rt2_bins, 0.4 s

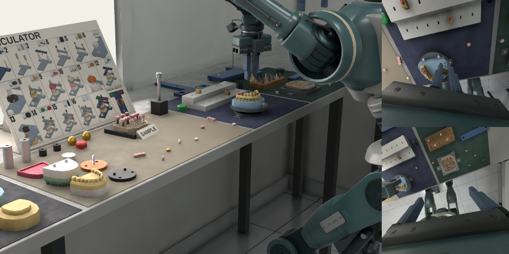R 325 -136 291, 0 0 -100, 0 -100 0, 110. L 366 107 102, 0 0 -100, -29 -96 0, 13. Base. Camera -822 1534 553, 67 -67 -31, -70 -71 0

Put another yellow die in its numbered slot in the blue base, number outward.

0 128 128 128 128 128 128 0 115 138 113 129 129 158 236 128 128 128
